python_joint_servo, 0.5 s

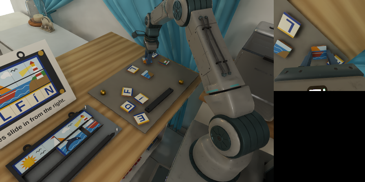R joints 39 53 -8 74 8 54 -87, 518 -432 25, 0 0 -100, 62 -79 0, 49. Torso joints 473. Camera 189 395 626, 29 -66 -70, -87 -48 9
arm.servo_j([0.672, 0.921, -0.146, 1.289, 0.144, 0.938, -1.513])
arm.gripper.move(0.049)
torso.move(0.473)

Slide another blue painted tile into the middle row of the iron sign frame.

arm.servo_j([0.544, 0.744, -0.195, 1.518, 0.170, 0.890, -1.379])
arm.gripper.move(0.039)
